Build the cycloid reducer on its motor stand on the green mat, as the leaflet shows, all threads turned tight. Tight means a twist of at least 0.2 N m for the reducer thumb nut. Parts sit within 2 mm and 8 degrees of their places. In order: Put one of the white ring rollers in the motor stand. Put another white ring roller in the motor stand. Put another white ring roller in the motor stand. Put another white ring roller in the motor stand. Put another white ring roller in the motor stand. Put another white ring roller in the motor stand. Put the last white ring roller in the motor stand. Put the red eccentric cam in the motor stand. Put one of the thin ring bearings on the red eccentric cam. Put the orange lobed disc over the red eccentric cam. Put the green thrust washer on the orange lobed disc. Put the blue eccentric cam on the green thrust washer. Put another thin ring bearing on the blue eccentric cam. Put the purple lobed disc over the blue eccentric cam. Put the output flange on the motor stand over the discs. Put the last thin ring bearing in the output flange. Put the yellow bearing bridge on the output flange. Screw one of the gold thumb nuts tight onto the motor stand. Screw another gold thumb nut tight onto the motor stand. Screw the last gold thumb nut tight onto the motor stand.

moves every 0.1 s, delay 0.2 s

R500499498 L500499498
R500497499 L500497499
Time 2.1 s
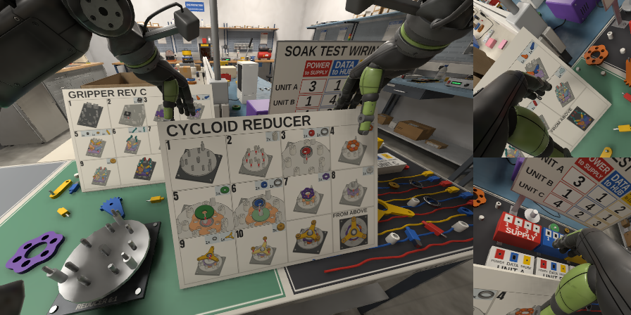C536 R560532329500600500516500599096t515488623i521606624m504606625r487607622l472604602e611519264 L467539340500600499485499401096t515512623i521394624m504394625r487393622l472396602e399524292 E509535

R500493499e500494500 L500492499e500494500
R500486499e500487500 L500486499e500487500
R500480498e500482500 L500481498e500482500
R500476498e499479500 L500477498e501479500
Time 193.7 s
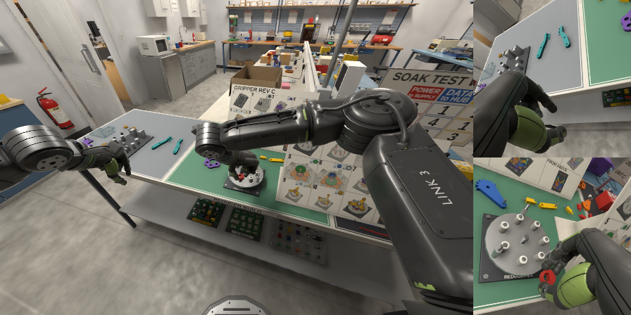C542 R504601340500600500576500565016t516530624i524560626m506562625r490542558l478541553e558535309 L415594330500600500514500401012t515472625i515434626m506456574r490460566l479461559e369555247 E500541

hold
R504503508
R506507518500499500500
R509510526
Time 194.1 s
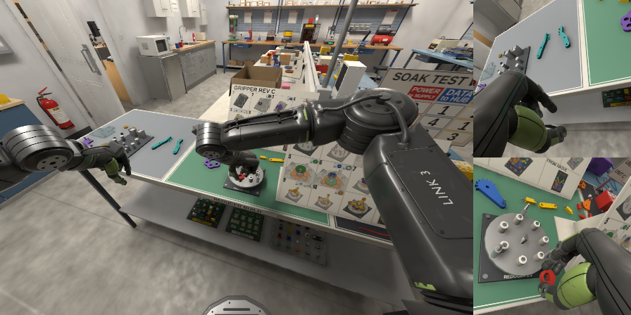C542 R505601341500600500576500565016t516530624i524560626m506562625r490542558l478541553e558535309 L415594330500600500514500401012t515472625i515434626m506456574r490460566l479461559e369555247 E500541

R511512531500498500500
R511512531t499506498
R509511528
R507508521501499500500
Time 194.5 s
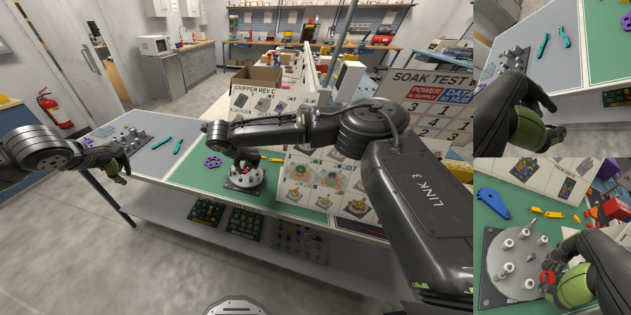C542 R508606353500600499575500566016t516530624i524560626m506562625r490542558l478541553e559539310 L415594330500600500514500401012t515472625i515434626m506456574r490460566l479461559e369555247 E500541

R505505514e498502500
R503502506
hold
R501499499
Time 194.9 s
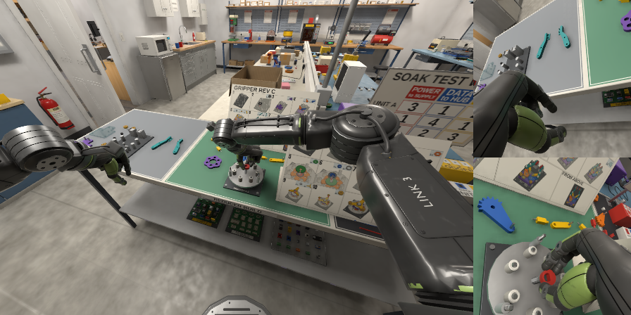C542 R511609362500600500574500567016t515530624i524560625m506562625r490542558l478541553e559542311 L415594330500600500514500401012t515472625i515434626m506456574r490460566l479461559e369555247 E500541

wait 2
R501500499500502501500
R500502499500504501500
R500503499
R502502499
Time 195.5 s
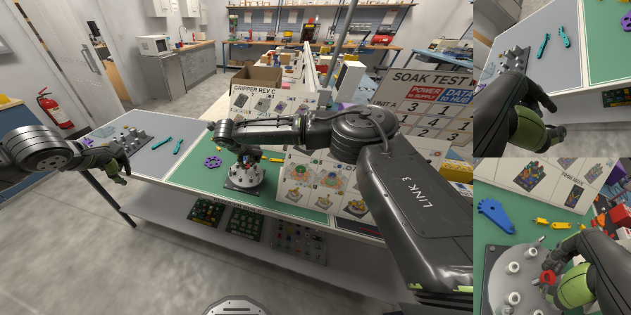C542 R511610362500600500575500566016t515530624i524560625m506562625r490542558l478541553e558543311 L415594330500600500514500401012t515472625i515434626m506456574r490460566l479461559e369555247 E500541

R503501499
R503501498
hold
R502500499
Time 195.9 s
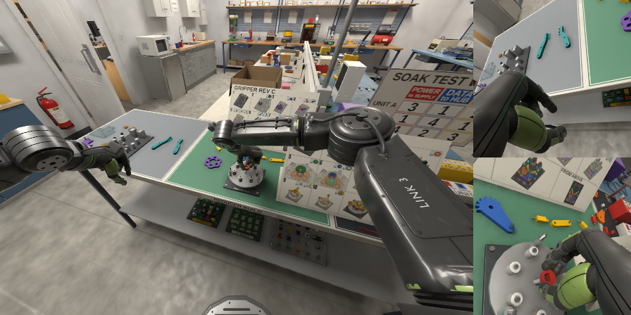C542 R511611362500600500577500564016t515530624i524560625m506562625r490542558l478541553e558544311 L415594330500600500514500401012t515472625i515434626m506456574r490460566l479461559e369555247 E500541

R502500499
R502501499
R501501499
hold
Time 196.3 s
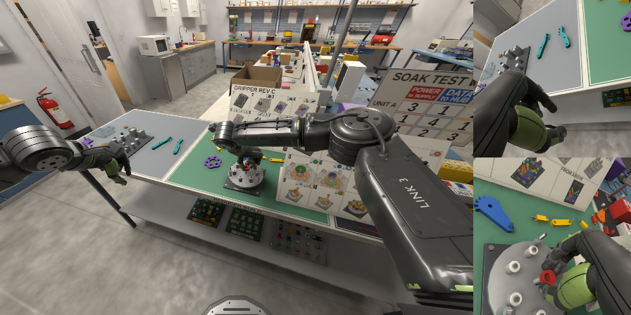C542 R511611362500600500577500564016t515530624i524560625m506562625r490542558l478541553e558544311 L415594330500600500514500401012t515472625i515434626m506456574r490460566l479461559e369555247 E500541

R500500500
R500501500
R500501499t501507499i499496499
R501501499
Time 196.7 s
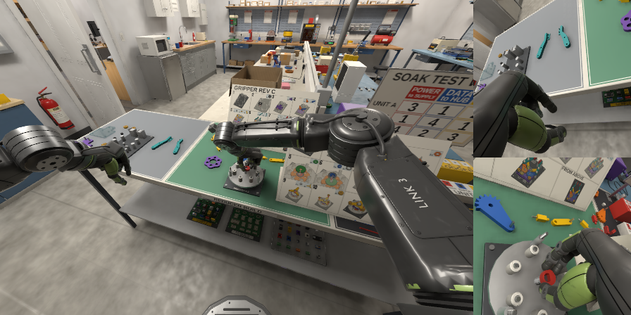C542 R511612362500600500577500564016t514530624i524560625m506562625r490542558l478541553e558544311 L415594330500600500514500401012t515472625i515434626m506456574r490460566l479461559e369555247 E500541

hold
hold
hold
R501504499
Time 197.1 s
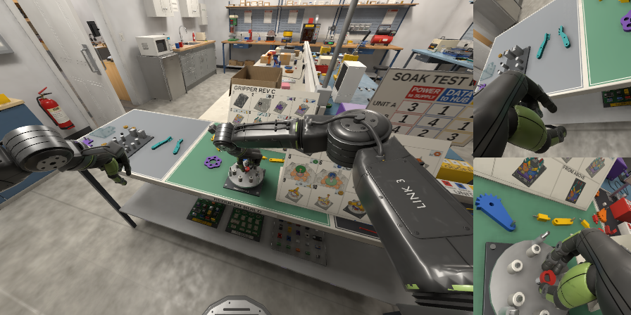C542 R511613362500600500577500564016t514530624i524560625m506562625r490542558l478541553e558545311 L415594330500600500514500401012t515472625i515434626m506456574r490460566l479461559e369555247 E500541

R501509499
R501511499
R501509499
R501504499t502507498m501498500
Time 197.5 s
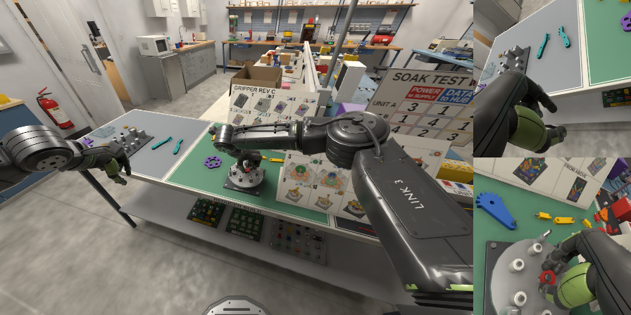C542 R511615362500600500577500564016t514530625i524560625m506562625r490542558l478541553e558546311 L415594330500600500514500401012t515472625i515434626m506456574r490460566l479461559e369555247 E500541

hold
hold
Rt501506499i500498499
Rt500502500i500499500m500500499
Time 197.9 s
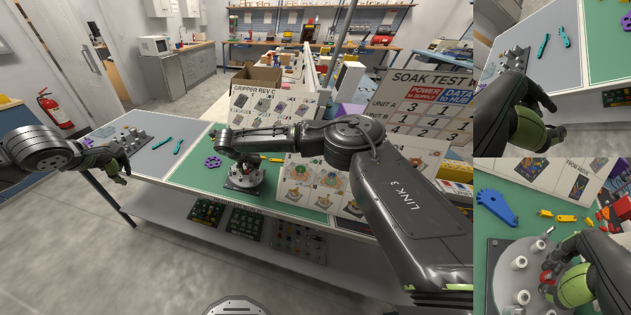C542 R511617362500600500577500564016t515530624i524559625m506562625r490542558l478541553e557548312 L415594330500600500514500401012t515472625i515434626m506456574r490460566l479461559e369555248 E500541

R501502499t500499500i500501500m500502500
Rt500497500i500503500m500504500
Rt500495500i500505500m500506500
hold
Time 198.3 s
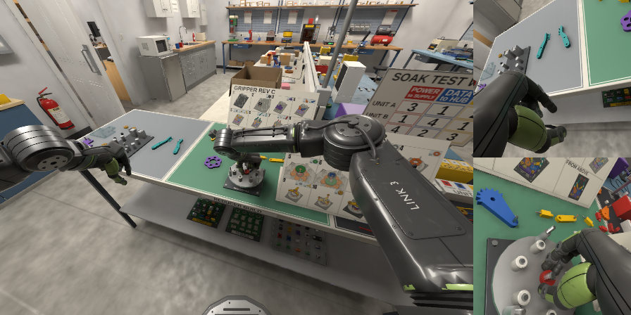C542 R511617362500600501577500564017t515529625i524560626m506562625r490542558l478541553e557548312 L415594330500600500514500401012t515472625i515434626m506456574r490460566l479461559e369555248 E500541

Rt500498500m500506501
Rm500506501
Rm500507501
Rm500508501
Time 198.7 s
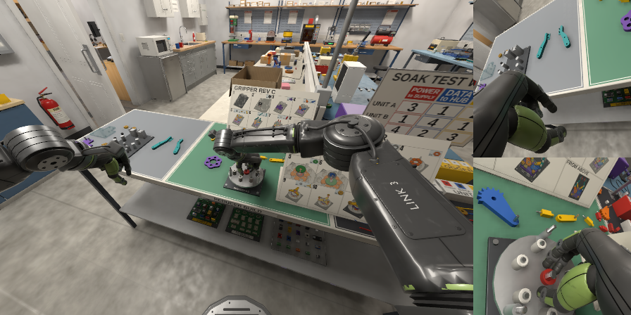C542 R511617362500600501577499564025t515524625i524565626m506563624r490542558l478541553e557548312 L415594330500600500514500401012t515472625i515434626m506456574r490460566l479461559e369555248 E500541

R503499501
R503488501m500509502
R503475500
R499464489m500507502e504477496
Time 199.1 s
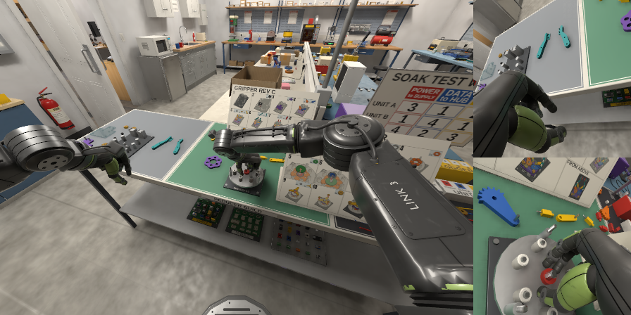C542 R511617362500600500577500564025t515524625i524565626m505565624r490542558l478541553e557548312 L415594330500600500514500401012t515472625i515434626m506456574r490460566l479461559e369555248 E500541

R495463475t500501500i500503500m501499500r500500502l500500502e503474495
R498475463500501500500m501496499r500500504
R507489456500502500500m501495499r500499503l500498505
R525497461499503500500r500500502
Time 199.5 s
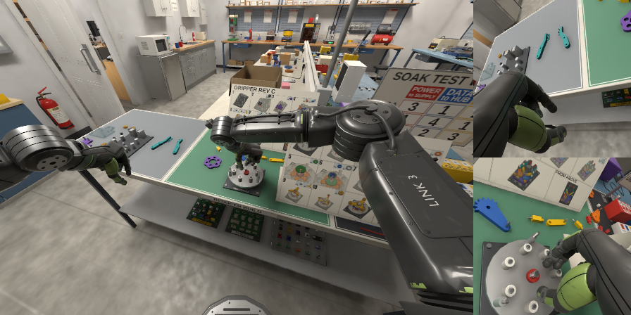C542 R510604357500600500577500564029t515525625i524565626m506573626r490542558l478541553e559539310 L415594330500600500514500401012t515472625i515434626m506456574r490460566l479461559e369555247 E500541

R541499471499504500500r500500502l501499504
R550500478499505500500r500500502e541495490
R552500481499505500500r500500502e543494486
R551499482500505500500r500500502l500500501e543498484
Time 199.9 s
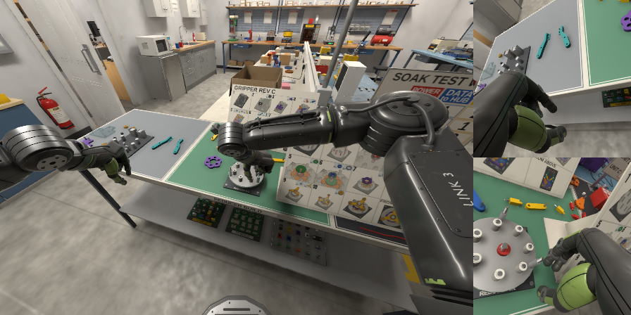C542 R519602341500600501579500561028t515525625i524568626m507568625r490541562l478539558e572536308 L415594330500600500514500401012t515472625i515434626m506456574r490460566l479461559e369555248 E500541

R551500482500505499500r500500502e544499481
R551499483499505499500e543500478
R551499483499505500500r500499501e543502474
R551499483500505500500r500499501e542503470
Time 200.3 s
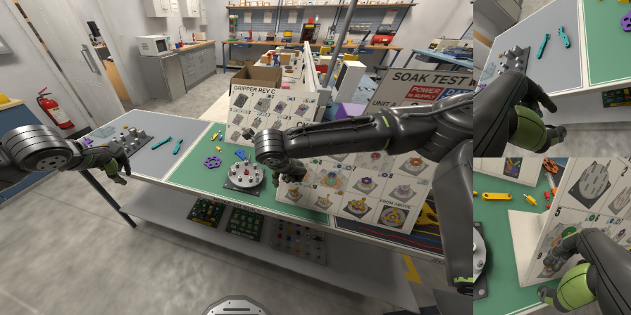C542 R541602334500600501584500555028t515525625i524568626m507568625r490541564l479539559e591534301 L415594330500600500514500401012t515472625i515434626m506456574r490460566l479461559e369555247 E500541

R551500482500505499500e541505467 L501499499
R551500482500505499500e540507463
R551499482500505500500e537509459
R551499482499505500500
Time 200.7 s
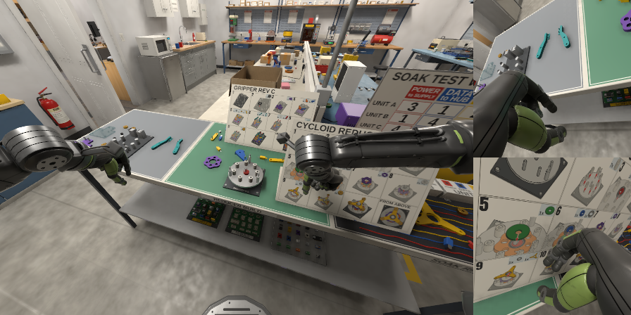C542 R563602326500600500587500549028t515525625i524568626m507568625r490540566l478539559e610535287 L414594330500600500514500401012t515472625i515434626m506456574r490460566l479461559e368555247 E500541

R550499483499505499500
R550499483500505499500
R550499482500505499500
R550499482500505499500
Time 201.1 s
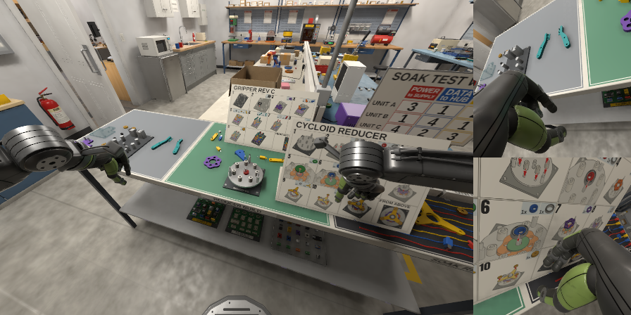C542 R585602319499600500591501542028t515525625i524568626m507568625r490540566l478539559e625541268 L414594330500600500514500401012t515472625i515434626m506456574r490460566l479461559e368555247 E500541

R550499482500505499500
R549499482500505500500
R549499483500505500500
R550499483501505499500
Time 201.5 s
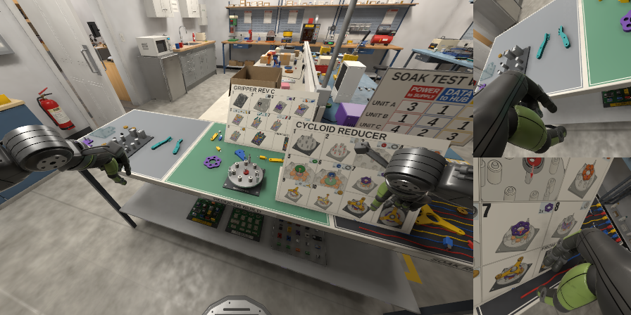C542 R607602312500600500594501535028t515525625i524568626m507568625r490540566l478539559e634552246 L414594330500600500514500401012t515472625i515434626m506456574r490460566l479461559e368555248 E500541

R550500483500505499500e498526462
R550500482500505499500
R549499483500505499500
R549499483500505499500
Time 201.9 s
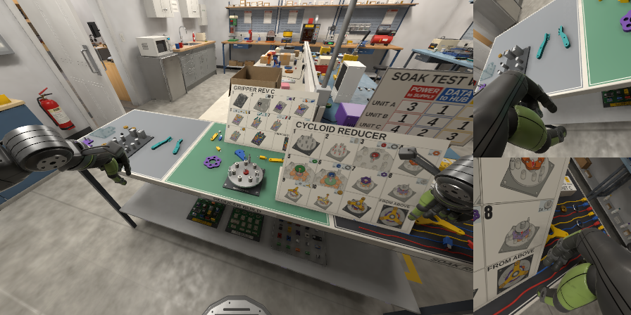C542 R629602305499600500596501528028t515525625i524568626m507568625r490540566l478539559e635563227 L414594330500600500514500401012t515472625i515434626m506456574r490460566l479461559e368555248 E500541

R549499483500505499500e494514482
R549499483500505499500
R549499484500505499500
R549499483500505499500
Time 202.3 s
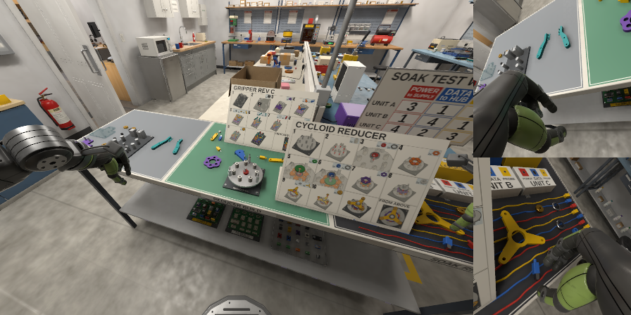C542 R651603297499600500598501521028t515525625i524568626m507568625r490540566l478539559e632571217 L414594330500600500514500401012t515472625i515434626m506456574r490460566l479461559e368555248 E500541

R549499483500505499500e499503497
R549499483500505499500e500502500
R548498485501504500500e501499503
R548497492501504499500e504493511
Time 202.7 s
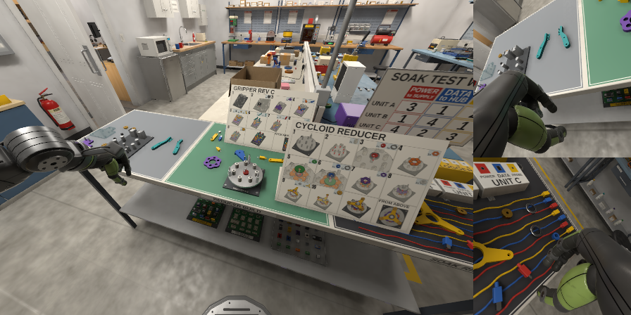C542 R673603290499600499599501514028t515525625i524568626m507568625r490540566l478539559e631572214 L414594330500600500514500401012t515472625i515434626m506456574r490460566l479461559e368555248 E500541

R547499502500504499500e507486521
R537503521500503499500
R525508537
R513519534
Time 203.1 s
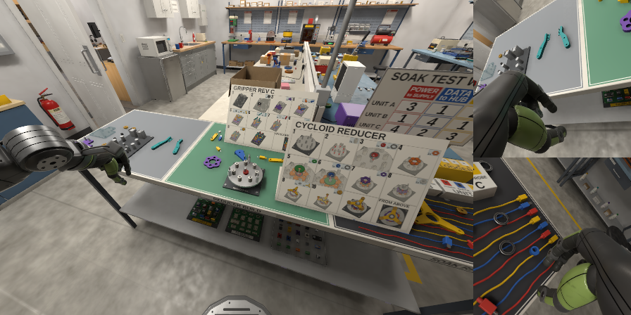C542 R695603286499600500600501507028t515525625i524568626m507568625r490540566l478539559e633569219 L414594330500600500514500401012t515472625i515434626m506456574r490460566l479461559e368555248 E500541

R505530520
R501529509
R498521503
R498511500
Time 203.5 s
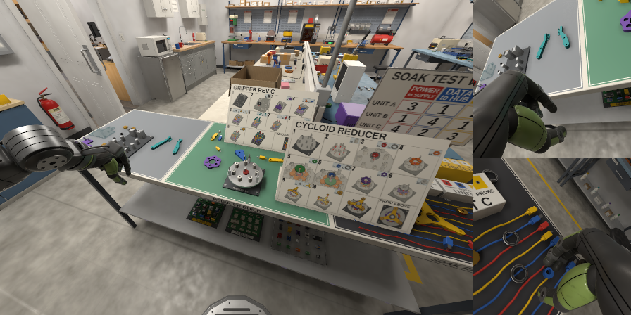C542 R703612297499600499600501506028t515525625i524568626m507568625r490540566l479539559e635560232 L414594330500600500514500401012t515472625i515434626m506456574r490460566l479461559e368555247 E500541

R498503500
hold
hold
hold
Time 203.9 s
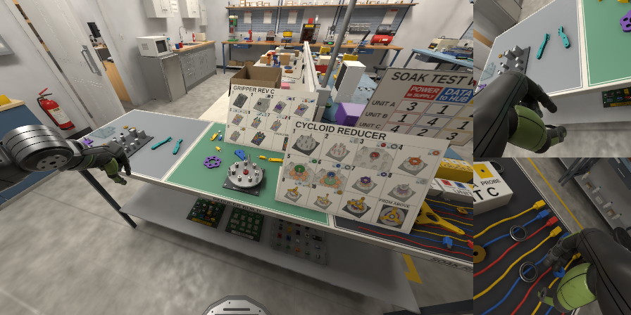C542 R703618298500600500600500506028t515525625i524568626m507568625r490540566l478539559e635560233 L414594330500600500514500401012t515472625i515434626m506456574r490460566l479461559e368555248 E500541

hold
R498498500
R497498501
hold
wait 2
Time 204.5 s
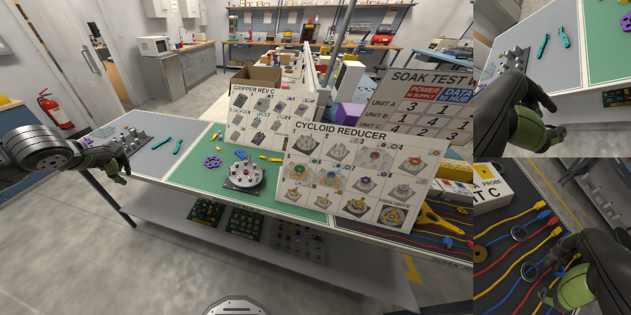C542 R702618299500600500600500506028t515525625i524568626m507568625r490540566l478539559e635560233 L414594330500600500514500401012t515472625i515434626m506456574r490460566l479461559e368555248 E500541

R500500501500499500500t500492500i500509500m500509500
R501503503500497500500t500491500m500510500
R501504504500497500500
R501504505500497500500
R502505505500496500500i500501500
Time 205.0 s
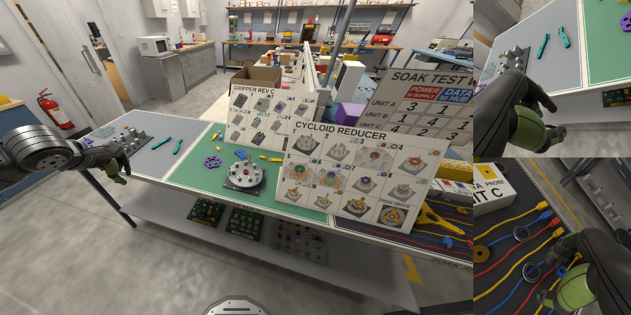C542 R703619300500600500600500508039t515520625i524574626m507574625r490540566l478539559e635559234 L414594330500600500514500401012t515472625i515434626m506456574r490460566l479461559e368555248 E500541

R502505505500496500500
R501507505500497500500
R501509504500497500500
R500510502
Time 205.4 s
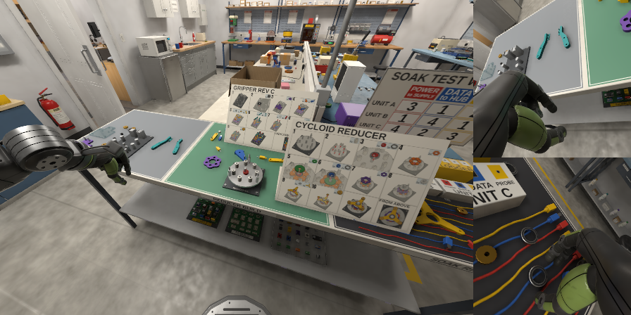C542 R704621302499600500599501513046t515516625i524577626m507578625r490540566l478539559e635558237 L414594330500600500514500401012t515472625i515434626m506456574r490460566l479461559e368555248 E500541

R499509500
R499505500
hold
hold
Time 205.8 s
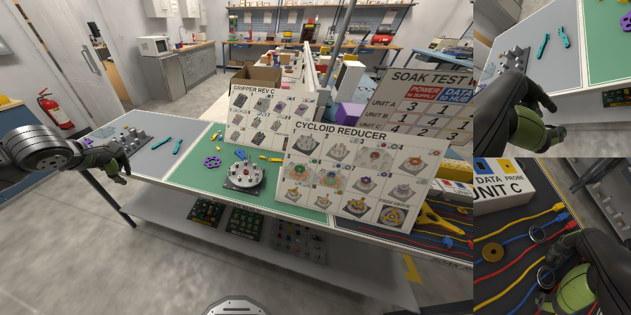C542 R704626303499600500599501516046t515516625i524577626m507578625r490540566l478539559e635557240 L414594330500600500514500401012t515472625i515434626m506456574r490460566l479461559e368555248 E500541

R499499499
R499500499
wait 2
Rt500506500i500494500m500495500
hold
Rt500506500m500495500
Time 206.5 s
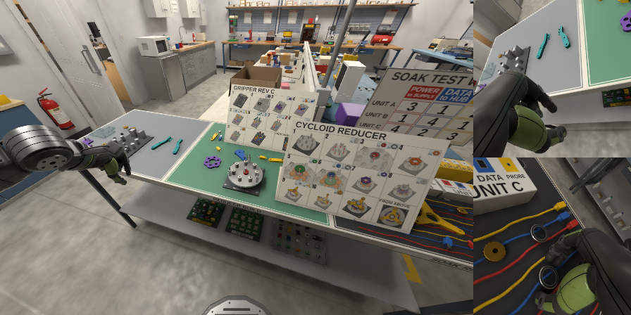C542 R704627303500600500599500516046t515516625i524577626m507578625r490540566l478539559e635557240 L414594330500600500514500401012t515472625i515434626m506456574r490460566l479461559e368555248 E500541

Rt500505500i500494500m500495500
Rt500505500i500494500m500495500
Rt500505500i500493500m500495500
Rt500502500i499493500m500497500
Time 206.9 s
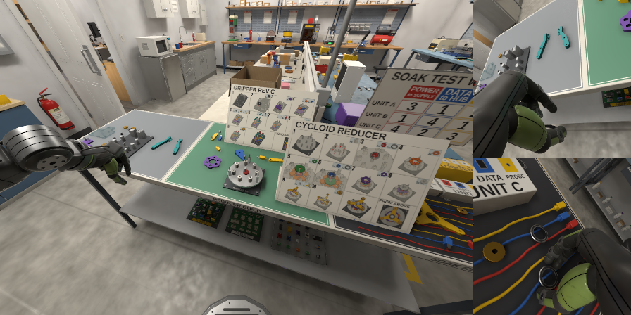C542 R704627303500600500599500516033t515523625i524572626m507571625r490540566l478539559e635557240 L414594330500600500514500401012t515472625i515434626m506456574r490460566l479461559e368555248 E500541

Rt500500499i499493499m500500499
Rt500502499i499497499m500498499
Rt500508498i500497499m500497499l500500499
Rt501511498i500497499m500496499r500500497l501500497
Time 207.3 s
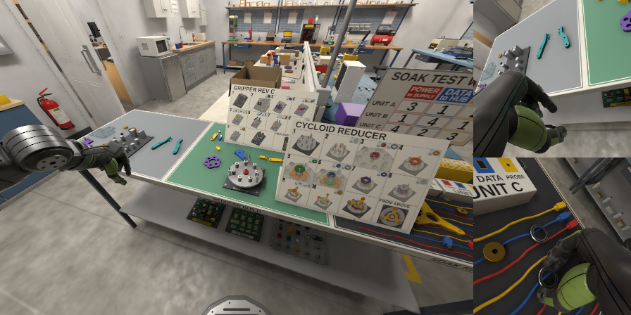C542 R704627303500600500599500516029t515523625i524566626m507569625r490540566l478539559e635557240 L414594330500600500514500401012t515472625i515434626m506456574r490460566l479461559e368555248 E500541

hold
Rt501509499r500500497
Ri499496499m499496499r500500497l500500498
Rl500500498
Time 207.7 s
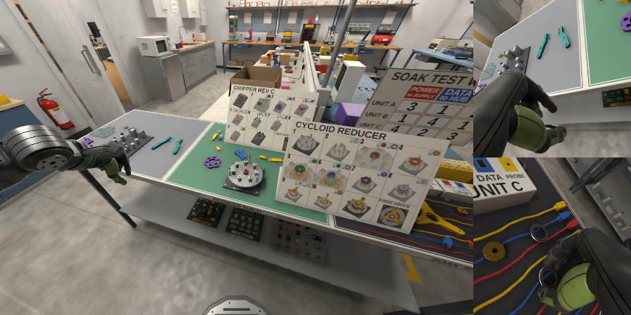C542 R704627303500600500599500516027t515525624i524566626m507569625r490540563l479539557e635557240 L414594330500600500514500401012t515472625i515434626m506456574r490460566l479461559e368555248 E500541

hold
Rm500495499r500501498l500501498
R500495499
R500485500
R495474500500498500500t500508498r500501499l500501499
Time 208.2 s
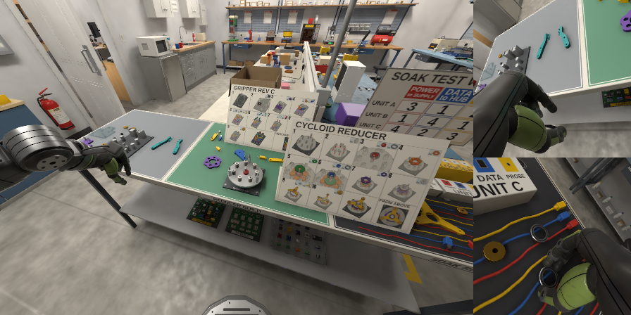C542 R704627303499600500599501516027t515526625i524566626m506569625r490540560l479539555e635557240 L414594330500600500514500401012t515472625i515434626m506456574r490460566l479461559e368555248 E500541

R487466498500495500500t500504499i500497500
R477464495500491500500m500499500r499501499
R465468494500486500500t499500501i500497501m500497501r500499507l501498507e498513463
R457472493500483500500i500496500
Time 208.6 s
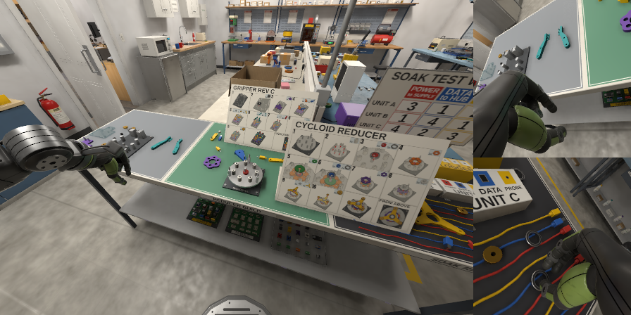C542 R702617303499600500598501519014t516534623i523562625m506564624r490541559l478541553e635559234 L414594330500600500514500401012t515472625i515434626m506456574r490460566l479461559e368555248 E500541

R454474492500482500500t499501501i500496500m500496500
R455478494500483500500t500503501i500495500m500495500
R471487497500489501500t500504500i500496500m500495500
Rt500505500i500495500m500496500
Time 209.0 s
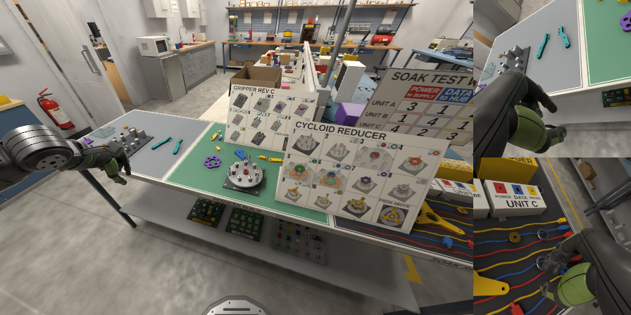C542 R685605300500600500591500542011t515534624i523558625m506561625r490540565l479539560e633565219 L414594330500600500514500401012t515472625i515434626m506456574r490460566l479461559e368555248 E500541

R498500501t500505500i500495500m500495500
Rt500504500m500495500
Rt500505500m500495500
Rt500504499i500497499m500498499l500500499
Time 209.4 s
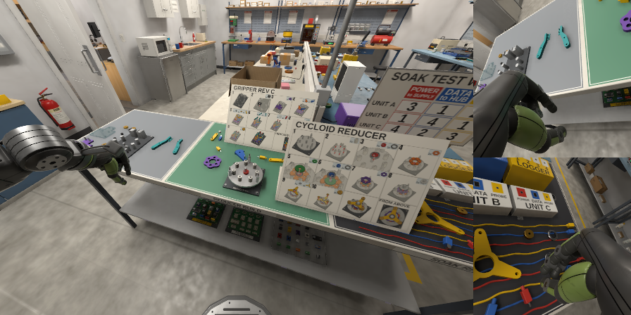C542 R678602299500600500586500550000t515539624i524553626m506555625r490541566l479539560e632566215 L414594330500600500514500401012t515472625i515434626m506456574r490460566l479461559e368555248 E500541

R502500500500501500500i500498499m500500499r500500499
R511505500500505500500t500495500i501507501m500508500
R522511501500510500500t500482500i501519501m500519501r499500500
R532517501500514499500t500476500i501523500m500520500r500500501l500500501
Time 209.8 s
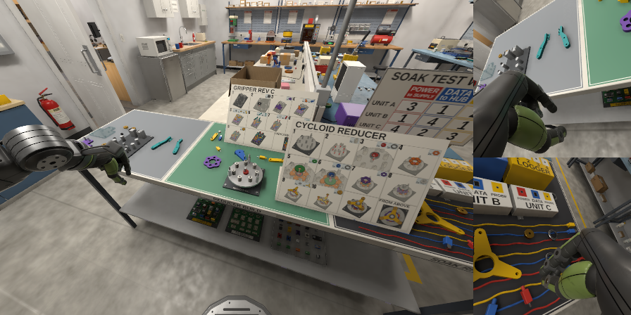C542 R678602300499600500587500550000t515541624i524550626m506552625r490540566l479539559e632566215 L414594330500600500514500401012t515472625i515434626m506456574r490460566l479461559e368555248 E500541

R537520501500516499500t500480500i499517500m500518500
R536520501500516500500i499512499
R531518501500514499500
R522515501500510499500t500498500
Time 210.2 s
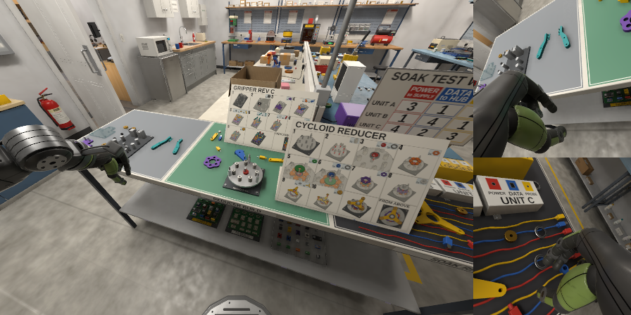C542 R691609300499600500595501532036t515521625i525572626m506572625r490540566l479539560e634563223 L414594330500600500514500401012t515472625i515434626m506456574r490460566l479461559e368555248 E500541

R513511500500506499500
R505505499
hold
hold
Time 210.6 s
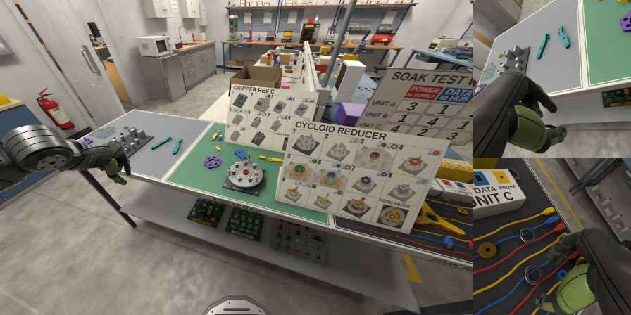C542 R702617300499600500599501517046t515516625i524577625m506577625r490541566l479539560e635559232 L414594330500600500514500401012t515472625i515434626m506456574r490460566l479461559e368555248 E500541

R500504502501503500500
R501510505500506500500
R501514506500507499500
R501515505500506499500
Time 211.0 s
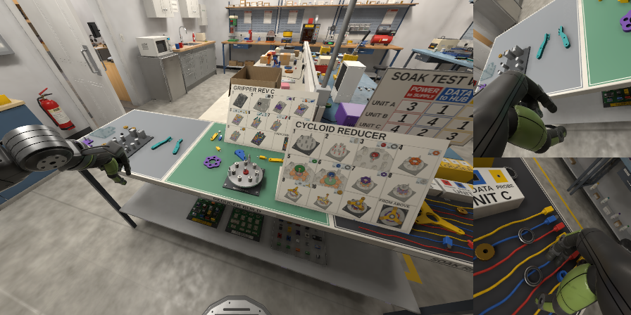C542 R702618301500600500599500515046t515516625i524578625m506577625r490540566l479539560e635559234 L414594330500600500514500401012t515472625i515434626m506456574r490460566l479461559e368555248 E500541

R500514502500504500500
R499510500
R499505499
hold
